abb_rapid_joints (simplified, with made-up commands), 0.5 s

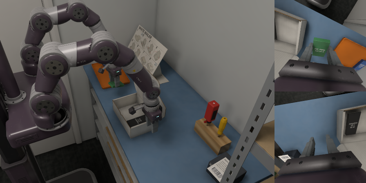R joints 12 22 47 78 -1 29 -13, 465 -277 161, 7 -2 -100, -1 100 -2, 39. L joints -7 27 41 87 -5 23 21, 450 151 136, 5 3 -100, -17 98 2, 48. Torso joints 856. Base. Camera 67 -899 956, 36 70 -63, 90 -44 1
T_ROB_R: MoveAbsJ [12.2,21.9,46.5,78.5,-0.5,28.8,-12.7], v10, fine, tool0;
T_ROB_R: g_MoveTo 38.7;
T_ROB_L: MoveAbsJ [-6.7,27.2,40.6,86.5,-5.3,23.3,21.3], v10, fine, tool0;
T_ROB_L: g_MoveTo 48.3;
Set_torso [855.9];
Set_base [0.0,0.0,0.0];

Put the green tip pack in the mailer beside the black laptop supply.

T_ROB_R: MoveAbsJ [12.2,21.9,46.5,78.5,-0.4,28.7,-12.7], v10, fine, tool0;
T_ROB_L: MoveAbsJ [-28.7,23.6,56.4,73.2,-36.7,14.6,64.5], v300, fine, tool0;
T_ROB_L: g_MoveTo 38.4;
Set_base [0.2,0.2,0.0];
